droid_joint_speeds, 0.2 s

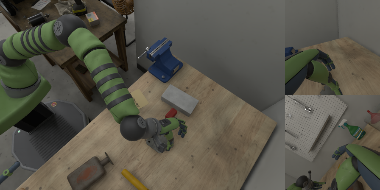R joints -11 26 2 134 -24 -58 81, 601 18 224, 31 95 -2, 95 -31 -2, 118, tips 15 -28 141, 23 110 144, 6 110 144. L joints 25 50 34 70 85 -69 -52, 831 451 80, 40 0 -92, -6 -100 -3, 64, tips 15 -2 145, 23 -81 144, 6 -81 144. Torso joints 452. Camera 839 259 748, -32 34 -88, 73 68 0

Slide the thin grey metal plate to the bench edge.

[0.00, 0.00, 0.00, 0.00, 0.00, 0.00, 0.00, 0.00, 0.000, 0.000, 0.000, 0.000, 0.000, 0.000, 0.000, 0.000, 0.000, 0.00, 0.01, 0.00, 0.00, 0.01, 0.01, 0.00, 0.45, 0.000, 0.000, 0.000, 0.000, 0.000, 0.000, 0.000, 0.000, 0.000, 0.000]
